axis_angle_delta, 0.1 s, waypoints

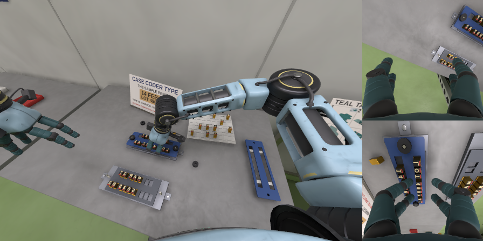R 415 43 91, 12 26 -96, -90 44 0, 34, tips 19 -26 131, 19 25 131, -19 26 131, -19 -26 131. L 382 341 235, 0 0 -100, 0 -100 0, 112, tips 19 66 131, 19 -66 131, -19 -66 131, -19 66 131. Base. Camera 131 -12 539, 66 -11 -74, -17 -99 0

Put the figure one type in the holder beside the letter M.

right position: 5.6 -2.7 0.4; rotation: -0.91 0.42 0.00 7.9; gripper: 3.5; thumb: 0.0 0.0 0.0; index: 0.0 0.1 0.0; middle: 0.0 0.0 0.0; ring: 0.0 0.0 0.0
left position: 0.0 0.0 0.0
base: 0.0 -0.1 0.1
